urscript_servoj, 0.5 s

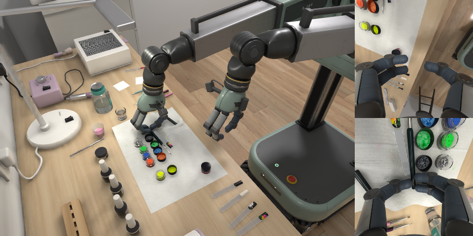R joints -1 86 277 1 -73 -4, 802 -148 3, 23 3 -97, 97 9 23, 3, tips 0 -11 130, 12 9 131, -12 9 131. L joints -15 93 144 -7 -79 29, 660 43 76, 26 6 -96, -94 -22 -27, 28, tips 0 27 129, 12 -18 131, -12 -18 130. Torso joints 535. Camera 969 418 602, -31 -65 -69, -88 48 -6
servoj([-0.0230, 1.5093, 0.277, 0.0217, -1.2766, -0.0772]) # right
rq_move(248) # right
set_thumb([0.000, -0.011, 0.130]) # right
set_index([0.012, 0.009, 0.131]) # right
set_middle([-0.012, 0.009, 0.131]) # right
servoj([-0.2549, 1.6198, 0.144, -0.1295, -1.3782, 0.4978]) # left
rq_move(198) # left
set_thumb([0.000, 0.027, 0.129]) # left
set_index([0.012, -0.018, 0.131]) # left
set_middle([-0.012, -0.018, 0.130]) # left
set_torso([0.535])

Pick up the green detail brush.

servoj([-0.0233, 1.5277, 0.275, 0.0215, -1.2951, -0.0764]) # right
rq_move(255) # right
set_thumb([0.000, -0.008, 0.128]) # right
set_index([0.012, 0.005, 0.129]) # right
set_middle([-0.012, 0.006, 0.129]) # right
rq_move(218) # left
set_thumb([0.000, 0.020, 0.129]) # left
set_index([0.012, -0.017, 0.130]) # left
set_middle([-0.012, -0.016, 0.130]) # left
